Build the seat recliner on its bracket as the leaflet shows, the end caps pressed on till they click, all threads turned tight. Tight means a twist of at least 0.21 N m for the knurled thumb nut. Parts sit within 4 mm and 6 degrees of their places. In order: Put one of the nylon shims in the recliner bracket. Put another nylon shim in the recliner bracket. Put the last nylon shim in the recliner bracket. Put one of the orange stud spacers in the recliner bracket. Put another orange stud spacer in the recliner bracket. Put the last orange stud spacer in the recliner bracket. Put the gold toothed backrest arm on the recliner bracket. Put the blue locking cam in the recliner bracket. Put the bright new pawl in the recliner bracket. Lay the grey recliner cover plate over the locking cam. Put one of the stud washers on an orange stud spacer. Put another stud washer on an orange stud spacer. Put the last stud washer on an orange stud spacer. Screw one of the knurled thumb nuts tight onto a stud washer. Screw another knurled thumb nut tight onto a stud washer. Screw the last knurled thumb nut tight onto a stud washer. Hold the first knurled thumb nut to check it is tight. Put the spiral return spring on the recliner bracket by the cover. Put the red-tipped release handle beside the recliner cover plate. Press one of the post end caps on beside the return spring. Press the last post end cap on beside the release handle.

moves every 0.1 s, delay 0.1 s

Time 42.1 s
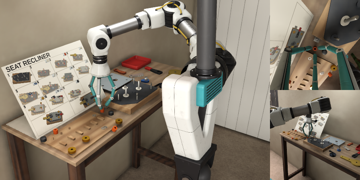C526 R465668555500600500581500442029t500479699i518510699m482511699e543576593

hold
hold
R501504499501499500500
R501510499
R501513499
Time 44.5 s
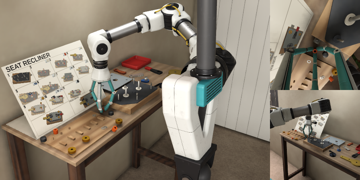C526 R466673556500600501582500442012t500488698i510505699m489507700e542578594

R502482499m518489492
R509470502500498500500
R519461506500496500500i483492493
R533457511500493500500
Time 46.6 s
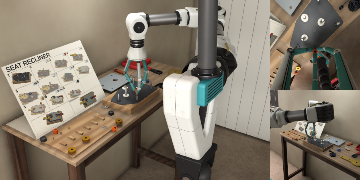C526 R504656570503600498594497466012t500488698i510506699m489506700e587580598

R501520499
R501521498
R500517498
R500510498500500501500
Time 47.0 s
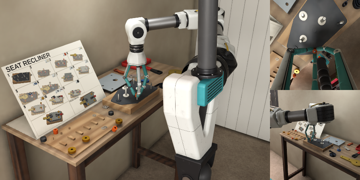C526 R504663570503600498594496466012t500487698i509506699m488506700e586582599

hold
hold
hold
hold
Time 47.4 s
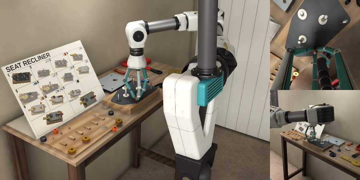C526 R504665570502600498594497466012t500487698i509506699m488506700e586583599

Rt500505498i492497497m510495496
Rt500499500i500500501m500500501
Ri501500500m499500500
Rt500499500i501501500m499501500
Rt500498500i501501499m498501499
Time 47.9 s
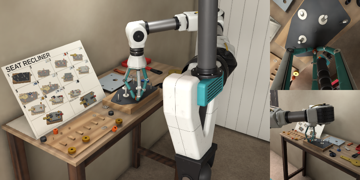C526 R504665570502600498594497466016t500485699i512507699m487507700e586583599

Rt500497500i502502500
Rt500495500i505503500m495503500
Rm496502500
Rt500498501
Rt500499501i502501501m500501500
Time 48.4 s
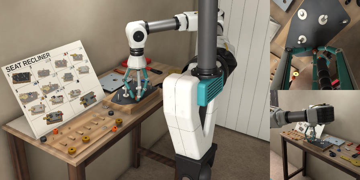C526 R504665570502600498594497466027t500480699i516510699m482510700e586583599

hold
Ri501500500
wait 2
R500487499
R500475498t500499500i501500500
R499464496
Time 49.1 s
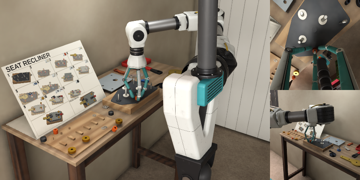C526 R504662570502600498594497466028t500480700i518510699m482510700e587582599

R498462491
R494472479502502504500
R490487465504503507500e492487498
R486501449506505511500
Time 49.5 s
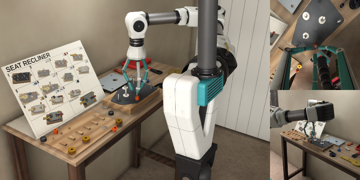C526 R502653565499600499593501464029t500479700i518510699m482510700e585578598

R483510439507505512500
R481515432507506514500
R480517430507506514500
R480517428507506515500e428474486
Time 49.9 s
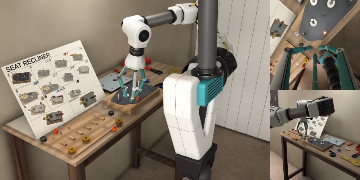C526 R495657546485599509590517459029t500479700i518510699m482511700e571572597

R481518429507506514500e415469476
R481517430507506514500
R482517434507506513500
R485514444505505511500
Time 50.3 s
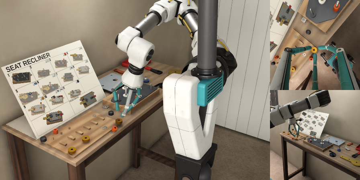C526 R487662526472594519583534456029t500479700i518510699m482511700e539562587

R489511456504504509500
R494506473
R498503486
hold
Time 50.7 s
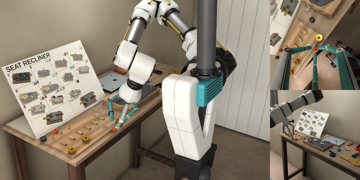C526 R483665515466591524579542454029t500479700i518510699m482511700e521560576

hold
hold
hold
R500507500
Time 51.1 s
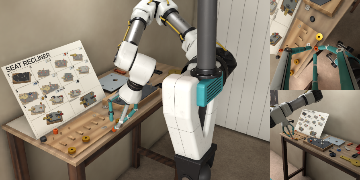C526 R484665515466591524579542454029t500479700i518510699m482511700e521560576

R499516501501499500500e494508500
R497520502
R495518503
R496512502
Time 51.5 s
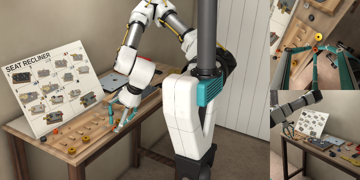C526 R483671516466591524579542455029t500479700i518510699m482511700e519563576

hold
hold
hold
hold
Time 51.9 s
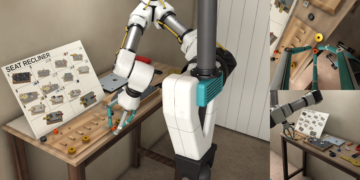C526 R482672516465591524579542455029t500479700i518510699m482510700e518564576

Rt500503500i498499500m503498500
Rt500505500i496498500m504497500
Rt500505500m504497500
Rt500505500i496498500m505497500
Rt500505500i496498500m505497500
Rt500505500i496498500m505497500
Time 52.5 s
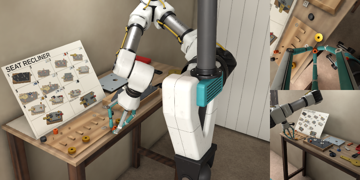C526 R482672516465591524579542455017t500485700i514508699m488507700e518564576

Rt500501500i496498500m501500500
Rt500505498i494497498m507496497
Rt500510496i488493495m514492494
Rt500511496
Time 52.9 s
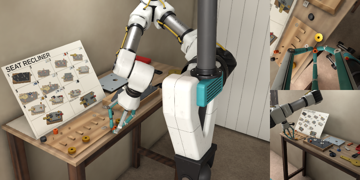C526 R482672516465591524579542455014t500487700i512507700m489507700e518564576

R500498498
R501491499t500509497m512491495
R501483500
R504473509499500498500
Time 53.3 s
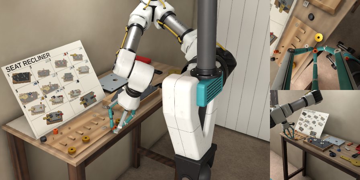C526 R482671516466591524579542455013t500488699i511507699m490507700e519563576

R509467519498500497500
R515469536496500494500e578495541
R522475550495500492500e596507547
R526481560494500491500e608521547
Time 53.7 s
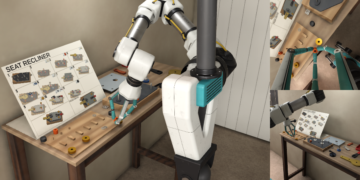C526 R486662524469593522581537454013t500488699i511507699m490506700e540561586

R527483564493500490500t500510497i488492495m513491494e609531539
R528485565493500490500t500511496i487491494m515490493e605534528
R527485565493500490500t500513495i485490493m516489492
R528487565494500490500i484490493m517488492
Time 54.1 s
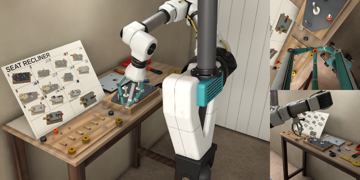C526 R495657544479597514584525452012t500488699i511507699m490506699e573570597

R527488565494500489500t500514495m516489493
R528490566494500489500
R528492566494500489500
R528494566494500489500e541523496
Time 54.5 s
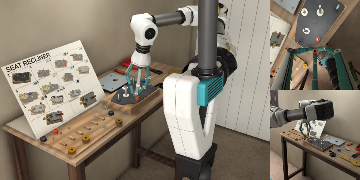C526 R505654565490599506586512450012t500488699i511507699m490506699e594581597

R528496566494500489500e532519496
R527497565494500490500e524512495
R526498561494500490500e518510497
R522498551495500492500
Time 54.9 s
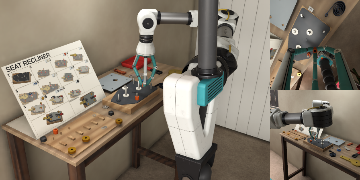C526 R515653585501600498587498450012t500488699i511507699m490506699e602585595

R517498539497500493500m515488493
R511499523
hold
hold
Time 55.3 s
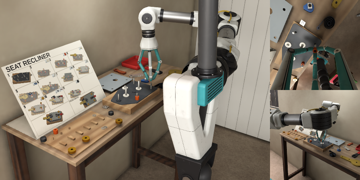C526 R521653598508599494586490450012t500487699i511507699m490506699e603586595

hold
hold
hold
R501504498502500503500
R502509497504500505500
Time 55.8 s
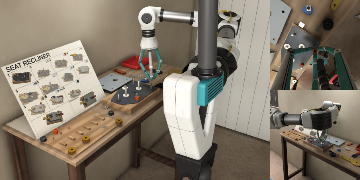C526 R521653598508600495586490450012t500487699i511507699m490506699e604587595

R502512496504500505500
R502513497503500504500
R500516498
R500520499
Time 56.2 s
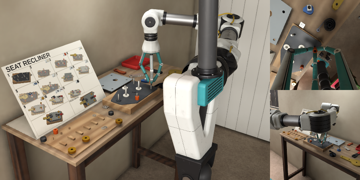C526 R521658598504600498586496450012t500488699i511507699m490506699e607589594

R500520498i485489493m515487493
R500517498
hold
R500505499
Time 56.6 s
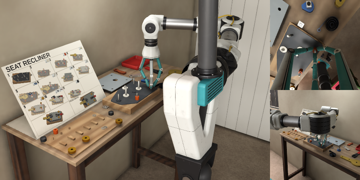C526 R521664598503600498586496450012t500487699i511507699m490506699e607591594

hold
hold
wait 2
Rt500507498i493494497m508494497
Rt500501500i500500501m500500501
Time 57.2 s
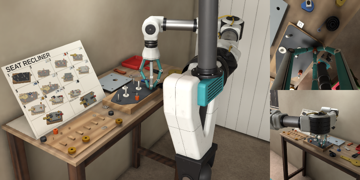C526 R521665598503600499586497450012t500487699i511507699m490506699e608591594

Rt500499500i501500500m499500500
Rt500498500i501501500m499500500
Rt500498499i501501499m498500499
Rt500497499i502501499m498501499
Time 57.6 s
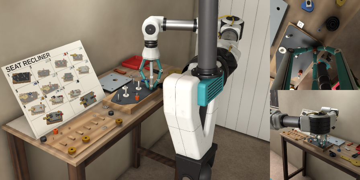C526 R521665598503600499586497450016t500485699i513508699m488507700e607591594

Rt500495500i505502500m494503500
Rm495503500
hold
hold
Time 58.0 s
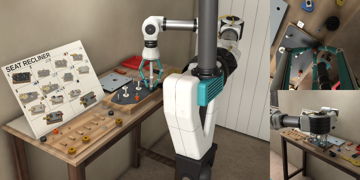C526 R521665598503600499586497450027t500480699i517510699m483510699e607591594

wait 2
R501487498
R500475498t500499500
R497463496
R493459492500499500500
